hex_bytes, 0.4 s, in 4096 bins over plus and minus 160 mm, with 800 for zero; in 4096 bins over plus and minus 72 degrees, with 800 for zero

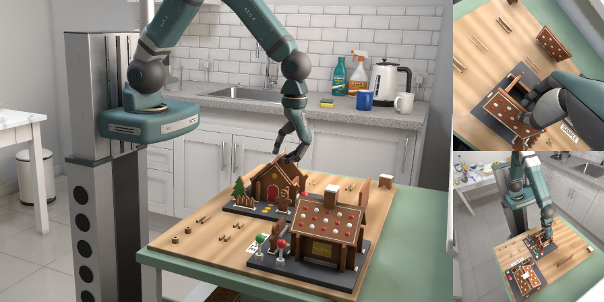R 154 342 1178, -54 81 24, 74 59 -32, 11, tips 14 33 124, 21 59 126, 4 59 125. Base. Camera 489, 1 28 96, 100 -2 0

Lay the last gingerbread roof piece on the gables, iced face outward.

7FC75A6D9800800800DAC8007EF8008018287F48008227FF800800800
